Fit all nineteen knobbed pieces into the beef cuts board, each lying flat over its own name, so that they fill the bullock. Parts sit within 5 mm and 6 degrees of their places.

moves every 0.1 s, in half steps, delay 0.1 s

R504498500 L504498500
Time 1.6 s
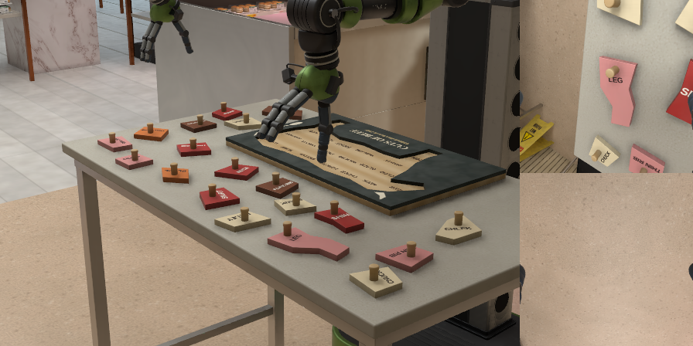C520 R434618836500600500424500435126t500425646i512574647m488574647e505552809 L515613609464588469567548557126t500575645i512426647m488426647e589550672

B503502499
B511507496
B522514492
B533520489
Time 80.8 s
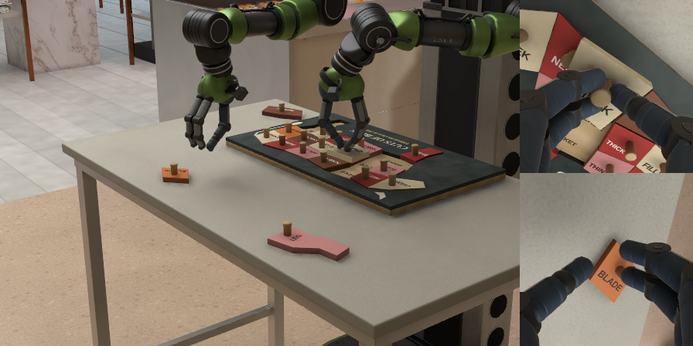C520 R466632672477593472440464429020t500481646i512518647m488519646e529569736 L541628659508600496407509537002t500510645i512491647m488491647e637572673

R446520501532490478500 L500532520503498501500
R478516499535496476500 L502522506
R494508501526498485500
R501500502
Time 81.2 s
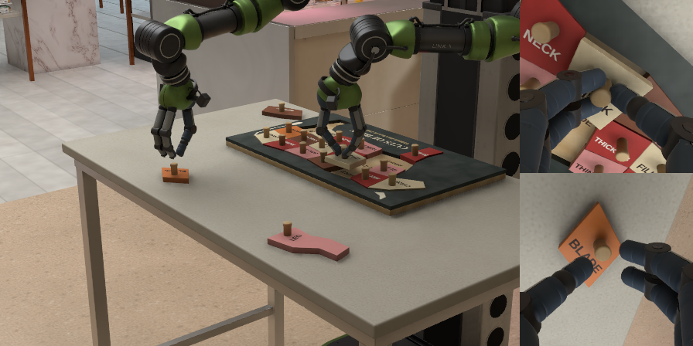C520 R453636673492599487444485419020t500481646i512518647m488519646e511557721 L541634665508600497407509535002t500510645i512491647m488491647e639572671

hold
L502498504
hold
hold
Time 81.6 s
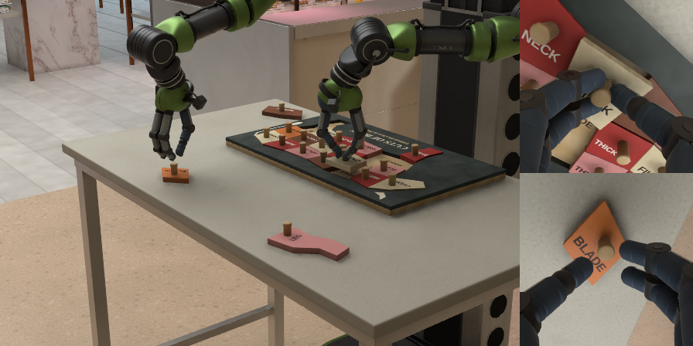C520 R453636673495600493444491418020t500481646i512518647m488519646e507553718 L541635665508600497407508535002t500510645i512491647m488491647e639572671

L500500500
R502498499 L501502497
R502498499
hold
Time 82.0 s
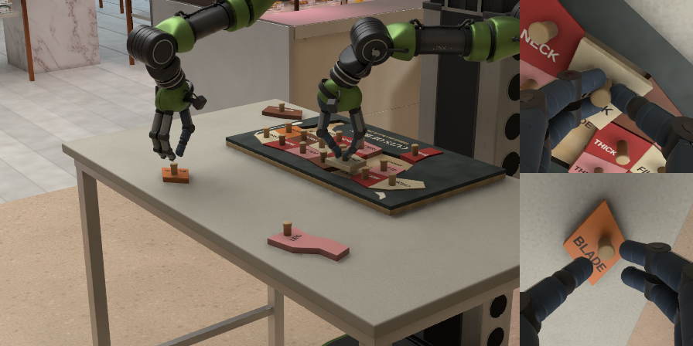C520 R453636673495600493444491418020t500481646i512518647m488519646e507553718 L541635665508600497407508535002t500510645i512491647m488491647e639572671

hold
R503514501 L501502502
R503528503 L502504504497498499500
R503536503 L502506504
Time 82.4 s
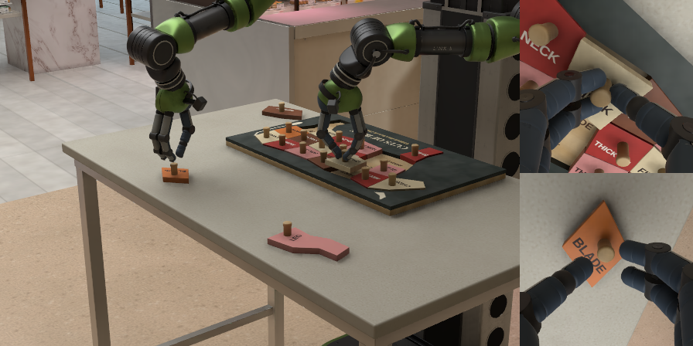C520 R453638673495600493444491418020t500481646i512518647m488519646e507552717 L541636665508600497407508535002t500510645i512491647m488491647e638572671

R503532501t500505500i500496500m500496500 L501508502500498500500
R501524502i500495500m500495500 L503512501
R501514502t500505500i500495500 L503516501
Rt500506500i500495500m500495500 L503516501
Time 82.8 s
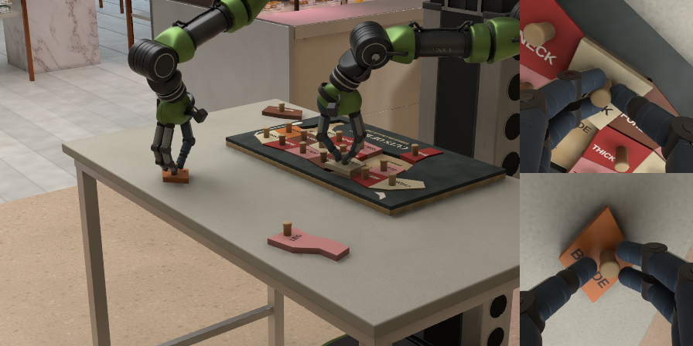C520 R453643673495600493444491418013t500485646i512515647m488516647e504549715 L541637665508600497406509534002t500510645i512491647m488491647e638572671

Rt500505500i500495500m500495500 L500514500
Rt500506500i500495500m500495500 L500510500
Rt500501500i500494500m500495500 L500508500
Rt500503498i500498499m500499499
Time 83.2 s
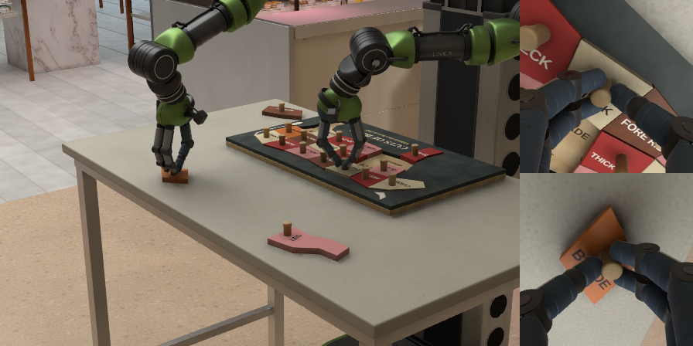C520 R453644673495600493444491418005t500489646i512511647m488511647e504548714 L541640665508600497406509534002t500510645i512491647m488491647e638572671

Rt500506497i500496498m500497498
R503500503t500508496m500496497
Ri500495498m500495498
hold
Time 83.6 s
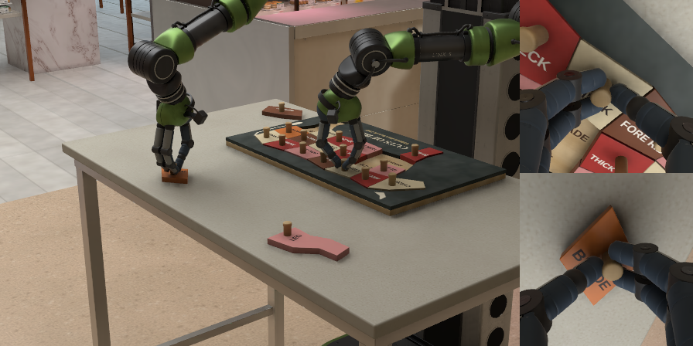C520 R453644673495600493444491418003t500490645i512510647m488511646e504548714 L541640665508600497406509534002t500510645i512491647m488491647e638572671

Rt500506498
L503500501
R503496501 L503500503
R503496503 L505500502
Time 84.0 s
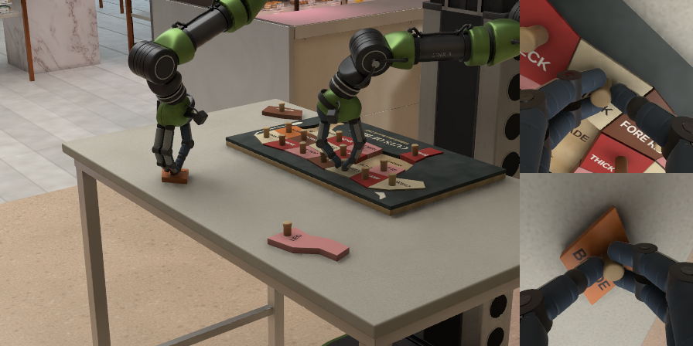C520 R453644673495600493444491418002t500491645i512510647m488511646e504549715 L541640665508600497406509534002t500510645i512491647m488491647e638572671

hold
hold
hold
R503484501497500499500
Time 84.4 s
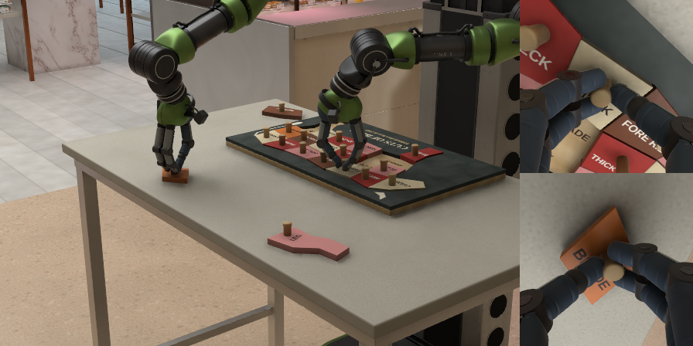C520 R453644673495600493444491418002t500491645i512510647m488511646e504549715 L541640665508600497406509534002t500510645i512491647m488491647e638572671

R501470502496500500500 Lt500497499i500501499m500502499
R501458502488500507500 Lt500504500i500495500m500495500
R504452505478500516500 Lt500509501i500491500m500491500
R507450506470500522500 Lt500509501i500491500m500491500
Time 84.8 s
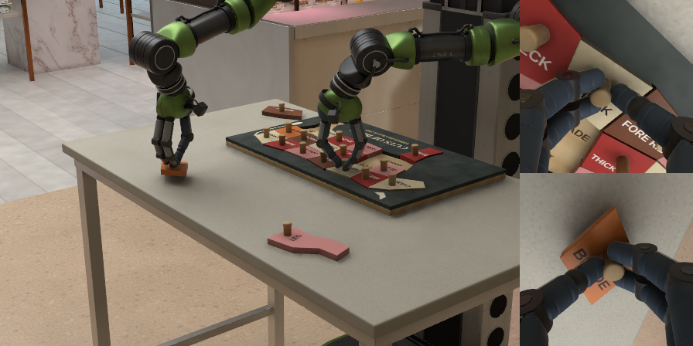C520 R453639673493599488444486418002t500491645i512510647m488511646e508553718 L541641665508600497406509534005t500512645i512489646m488489647e638572671

R508450508466500523500 Li500492500m500492500
R507448506466502521500 Lt500503500i500497500m500497500
R515444509473502518500 L501498502
R530442509480504513500 L500492500
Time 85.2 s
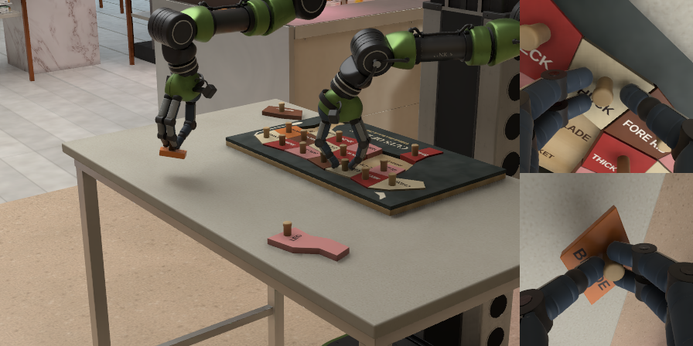C520 R454630673479593469447463424002t500491645i512509646m488511646e521565731 L541641665508600497406509534021t500520646i512481646m488481647e638572671

R557456517487510510500 L500472500
R586474524490514507500 L502452499
R616490533492520506500 L499448494499506498500
R636494538492524506500 L496458485499518498500
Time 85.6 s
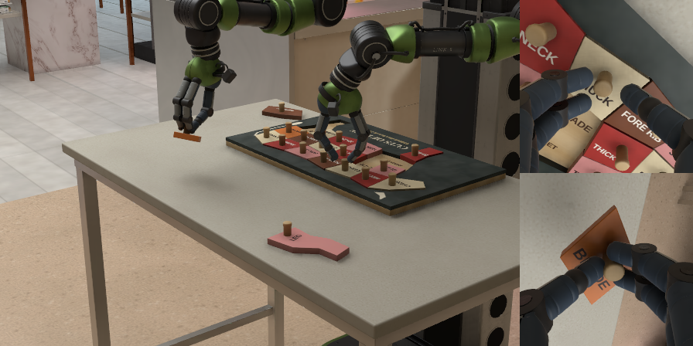C520 R464623676472589463445454431002t500491645i512509646m488511646e532571741 L541635665508600497406509534021t500520646i512481646m488481647e639572671

R648496541493526505500 L485476461500542500500
R650498540495528504500 L475490437500564500500
R651500538498530501500 L463496414497586497500
R651502533501532497500 L457498399493602494500
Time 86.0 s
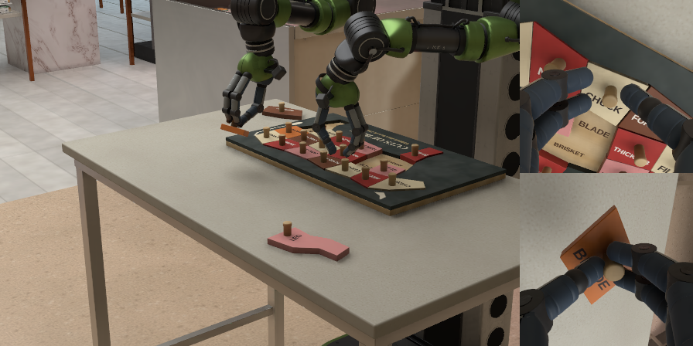C520 R490622683463586466436449442002t500491645i512509646m488511646e551575757 L538631657508600494419509558021t500520646i512481646m488481647e633573672

R653502526504534494500 L452498388482614488500
R655502516505536491500 L450498382473620488500
R655504501505538487500 L451498380466624491500
R655506486506540484500 L452498379465624495500
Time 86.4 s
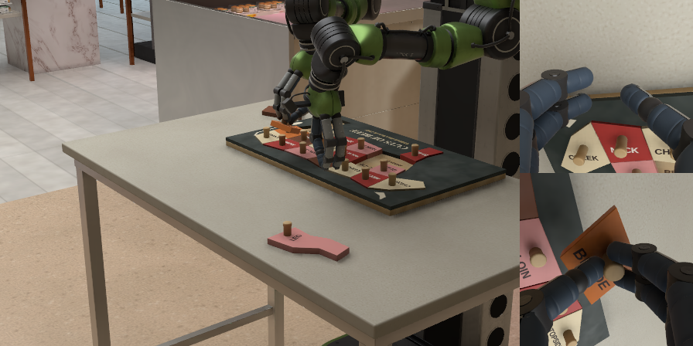C520 R517622687459588476424452456002t500491645i512509646m488511646e558574772 L529631637504597478476522594021t500520646i512481646m488481647e613575667

R649506467508540477500 L455498380472626501500
R639508454510538472500 L454498378480626504500
R618510451510532467500 L453498374492626501500
R596518455508524464500 L453500374499624498500
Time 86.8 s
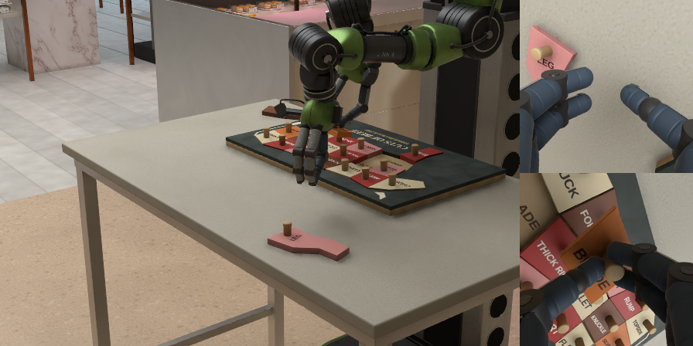C520 R543624682466594490410465475002t500491645i512509646m488511646e553574770 L520631614481593468546537580021t500520646i512481646m488481647e600573660

R564536466507516460500 L456506386505614491500
R536554478507510460500 L464514405509596485500
R515552489505506472500 L473520437512566473500
R507538497502502484500 L483522466514536461500
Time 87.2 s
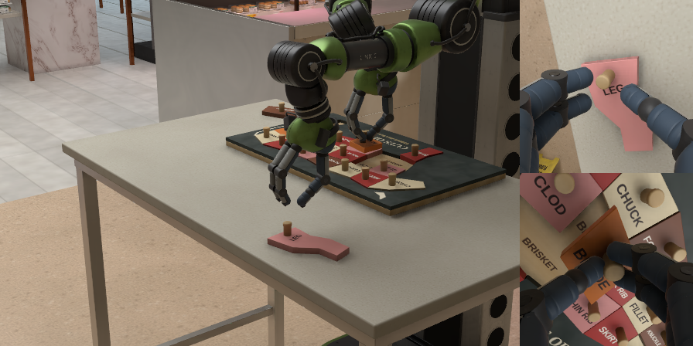C520 R554631677487599498402487483002t500491645i512509646m488511646e553575762 L512633595472595489588531536021t500520646i512481646m488481647e585567646

R503522501 L490516487511516460500
Rt500504499i500496498m500494498 L497506497508506473500
hold
hold
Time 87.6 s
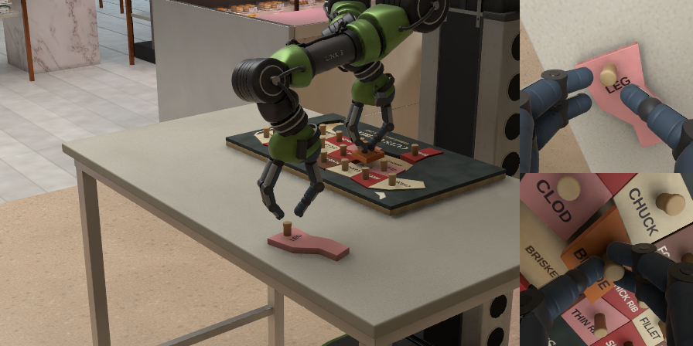C520 R554635676492600498402492483002t500491645i512509646m488511646e552575760 L511636592491600498596510527021t500520646i512481646m488481647e568555636

hold
hold
hold
hold
R498500501t500506498 L499498503
